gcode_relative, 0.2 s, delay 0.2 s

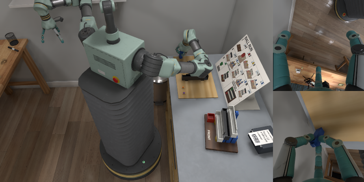R 586 -127 68, 25 28 -93, -95 25 -18, 18, tips 0 -22 147, 7 4 147, -18 11 146. L 49 608 279, 0 0 -100, 0 -100 0, 142, tips 0 82 147, 71 -41 147, -71 -41 147. Base. Camera -608 -653 1170, 49 42 -77, 58 -81 -7

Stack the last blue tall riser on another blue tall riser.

T1 G91 G1 X0.0 Y0.0 Z0.0 A0.0 B0.0 C0.0 S0.0
T1 M100 (thumb) 0.0 2.5 -1.0
T1 M100 (index) -4.1 -1.9 -2.2
T1 M100 (middle) 4.7 -2.4 -1.7
